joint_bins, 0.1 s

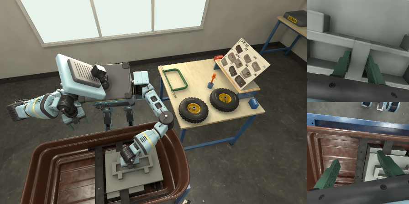R joints 151 40 -79 119 124 -103 60, 365 -151 351, 0 1 -100, -43 90 1, 80. L joints 123 27 -97 87 94 -85 65, 555 128 97, -5 0 -100, -10 100 0, 35. Torso joints 327. Base. Camera 954 226 1227, -63 8 -77, 12 99 0

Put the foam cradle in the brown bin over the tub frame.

128 128 128 128 128 128 128 185 128 128 128 128 128 128 128 120 128 128 128 128
